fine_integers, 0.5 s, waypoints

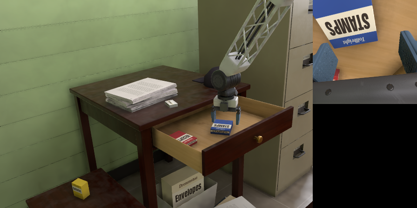R 628 568 69, 0 0 -100, -28 -96 0, 94. Camera -573 668 607, 92 16 -35, 14 -99 -8
62835,56822,6869,31090,-4366,9,9400

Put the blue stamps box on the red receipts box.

62103,58920,7321,31104,-4360,-3,9400
